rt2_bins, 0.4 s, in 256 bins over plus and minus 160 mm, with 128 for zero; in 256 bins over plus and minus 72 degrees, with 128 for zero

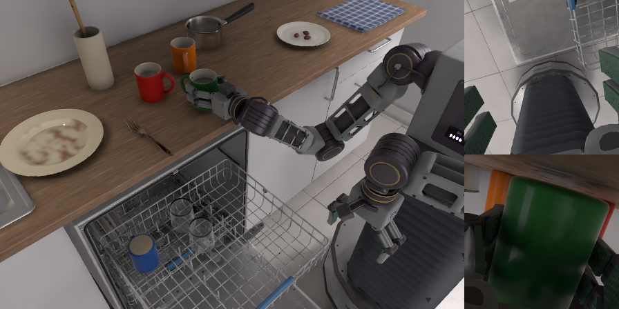R 471 -635 414, 1 -100 -9, 100 1 2, 76. L 504 -58 342, 0 0 -100, 0 -100 0, 112. Camera 997 87 1021, -47 -53 -70, -75 67 0

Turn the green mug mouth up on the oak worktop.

0 128 128 122 128 128 128 104 128 128 128 128 128 128 0
